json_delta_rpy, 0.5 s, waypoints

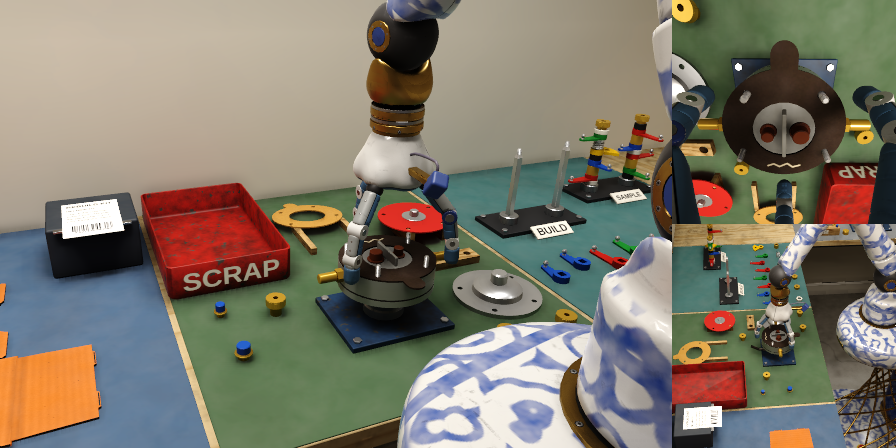R 435 -45 97, 0 0 -100, 65 76 0, 135, tips 0 -76 147, 65 38 147, -65 38 147. Base. Camera -65 379 429, 75 -52 -42, -56 -83 3

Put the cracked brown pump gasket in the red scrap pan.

{"arm": {"position": {"x": 0.0, "y": 0.2, "z": -6.8}, "rotation": {"roll": 0.1, "pitch": -0.1, "yaw": 0.1}, "grip": 0.86, "thumb": {"thumb_x": 0.0, "thumb_y": 9.5, "thumb_z": 0.0}, "index": {"index_x": -7.5, "index_y": -4.5, "index_z": 0.0}, "middle": {"middle_x": 7.5, "middle_y": -4.5, "middle_z": 0.0}}, "base": {"forward": -0.1, "left": -0.1, "turn_left": 0.0}}
